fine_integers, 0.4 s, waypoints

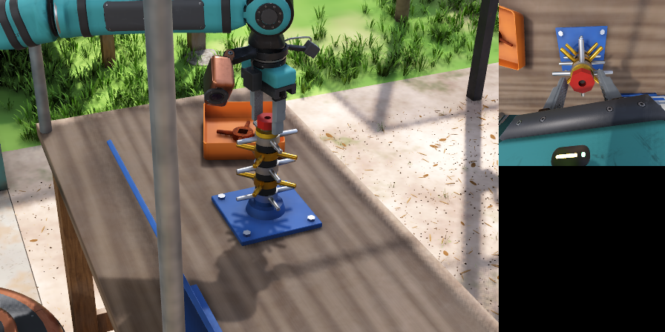R 682 -284 212, 1 0 -100, 18 -98 0, 56. Camera 103 -1528 951, 34 78 -52, 92 -40 1
68201,-28422,21222,31281,2856,81,5618

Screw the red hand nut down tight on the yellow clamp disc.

68248,-28475,27434,31295,2861,40,7418
